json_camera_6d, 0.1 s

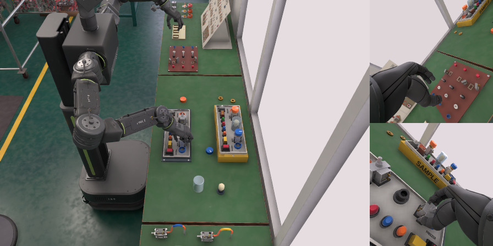R -10 74 1360, 0 68 74, 100 -1 1, 28, tips 13 16 104, 20 55 105, 4 58 104, -9 36 47, -18 35 43. L -58 -526 1708, 0 68 73, -96 -20 18, 36, tips 13 -15 105, 20 -64 106, 6 -64 105, -9 -34 55, -18 -33 50. Base. Camera 1090, 1 -68 -74
{"right": {"position": [-0.010, 0.074, 1.360], "rotation": [-0.013, -0.737, 0.675, 1.000, -0.012, 0.007], "gripper": 0.028, "thumb": [0.013, 0.016, 0.104], "index": [0.020, 0.055, 0.105], "middle": [0.004, 0.058, 0.104], "ring": [-0.009, 0.036, 0.047], "little": [-0.018, 0.035, 0.043]}, "left": {"position": [-0.058, -0.526, 1.708], "rotation": [-0.265, 0.707, -0.656, -0.964, -0.197, 0.176], "gripper": 0.036, "thumb": [0.013, -0.015, 0.105], "index": [0.020, -0.064, 0.106], "middle": [0.006, -0.064, 0.105], "ring": [-0.009, -0.034, 0.055], "little": [-0.018, -0.033, 0.050]}, "base": [0.000, 0.000, 0.000]}

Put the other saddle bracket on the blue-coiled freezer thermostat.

{"right": {"position": [-0.011, 0.083, 1.368], "rotation": [-0.010, -0.739, 0.674, 1.000, -0.004, 0.011], "gripper": 0.013, "thumb": [0.017, 0.049, 0.093], "index": [0.018, 0.042, 0.100], "middle": [0.004, 0.042, 0.099], "ring": [-0.009, 0.036, 0.047], "little": [-0.018, 0.035, 0.043]}, "left": {"position": [-0.057, -0.526, 1.708], "rotation": [-0.265, 0.708, -0.655, -0.964, -0.199, 0.175], "gripper": 0.037, "thumb": [0.012, -0.014, 0.105], "index": [0.020, -0.064, 0.106], "middle": [0.006, -0.064, 0.105], "ring": [-0.009, -0.034, 0.055], "little": [-0.018, -0.033, 0.050]}, "base": [0.000, 0.000, 0.000]}
